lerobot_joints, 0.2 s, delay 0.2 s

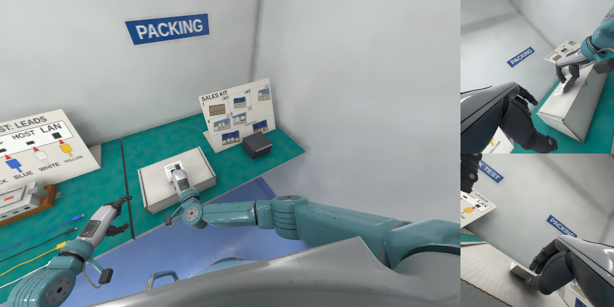R joints 37 -3 -87 66 122 60 -67, 488 136 107, 69 29 -67, 68 8 73, 11, tips 15 30 124, 21 54 124, 4 57 124. L joints -36 30 8 128 36 -19 -8, 356 287 137, 51 -13 -85, -82 21 -53, 51, tips 15 -2 124, 15 -92 126, 7 -44 74. Torso joints 404. Base. Head -12 50. Camera 114 -15 656, 63 -13 -77, -20 -98 0
{"right_j1.pos": 37.1, "right_j2.pos": -3.4, "right_j3.pos": -87.2, "right_j4.pos": 66.0, "right_j5.pos": 121.6, "right_j6.pos": 59.5, "right_j7.pos": -66.9, "right_grip.pos": 11, "right_thumb_x.pos": 15.2, "right_thumb_y.pos": 29.7, "right_thumb_z.pos": 123.8, "right_index_x.pos": 20.8, "right_index_y.pos": 54.2, "right_index_z.pos": 124.3, "right_middle_x.pos": 4.5, "right_middle_y.pos": 56.7, "right_middle_z.pos": 124.1, "left_j1.pos": -35.6, "left_j2.pos": 29.8, "left_j3.pos": 8.0, "left_j4.pos": 127.5, "left_j5.pos": 35.8, "left_j6.pos": -18.8, "left_j7.pos": -8.4, "left_grip.pos": 53, "left_thumb_x.pos": 15.2, "left_thumb_y.pos": -2.0, "left_thumb_z.pos": 124.0, "left_index_x.pos": 15.3, "left_index_y.pos": -91.8, "left_index_z.pos": 125.5, "left_middle_x.pos": 6.6, "left_middle_y.pos": -44.0, "left_middle_z.pos": 73.9, "t1.pos": 404.3, "forward.pos": 0.0, "left.pos": 0.0, "turn_left.pos": 0.0, "pan.pos": -11.5, "tilt.pos": 50.3}

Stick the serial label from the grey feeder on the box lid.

{"right_j1.pos": 36.1, "right_j2.pos": -2.5, "right_j3.pos": -87.4, "right_j4.pos": 68.2, "right_j5.pos": 121.2, "right_j6.pos": 60.6, "right_j7.pos": -67.6, "right_grip.pos": 10, "right_thumb_x.pos": 16.3, "right_thumb_y.pos": 30.9, "right_thumb_z.pos": 123.7, "right_index_x.pos": 20.8, "right_index_y.pos": 54.2, "right_index_z.pos": 124.3, "right_middle_x.pos": 4.5, "right_middle_y.pos": 56.7, "right_middle_z.pos": 124.0, "left_j1.pos": -35.7, "left_j2.pos": 29.8, "left_j3.pos": 8.1, "left_j4.pos": 127.6, "left_j5.pos": 35.8, "left_j6.pos": -18.8, "left_j7.pos": -8.4, "left_grip.pos": 53, "left_thumb_x.pos": 15.2, "left_thumb_y.pos": -1.7, "left_thumb_z.pos": 123.9, "left_index_x.pos": 15.3, "left_index_y.pos": -91.5, "left_index_z.pos": 125.5, "left_middle_x.pos": 6.6, "left_middle_y.pos": -44.0, "left_middle_z.pos": 74.0, "t1.pos": 404.3, "forward.pos": 0.1, "left.pos": 0.1, "turn_left.pos": 0.0, "pan.pos": -11.4, "tilt.pos": 50.4}
